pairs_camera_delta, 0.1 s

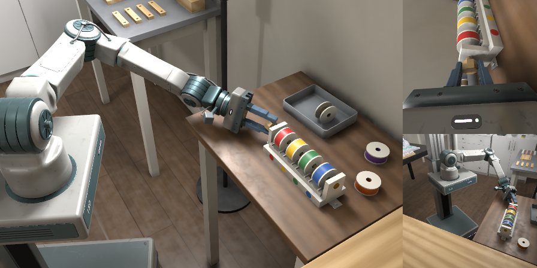R 182 -24 1119, 87 42 -25, -22 80 56, 30. Camera 1591, -4 -73 -68

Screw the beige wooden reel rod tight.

position x=+2 y=+1 z=-1 rotation rx=-0.6 ry=+0.6 rz=-0.5 grip=-30
